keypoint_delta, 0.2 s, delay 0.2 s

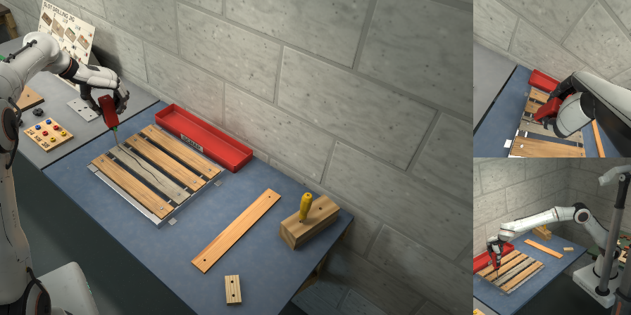R -417 781 1008, 2 100 -1, 81 -1 59, 36, tips 21 39 176, 30 95 178, 6 96 178, -18 89 173, -39 91 155. Base. Camera 1875, 2 71 71, 100 -2 0

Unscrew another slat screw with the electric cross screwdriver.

R500509499512500510487501492t503534489i499479494m500489496r500501500
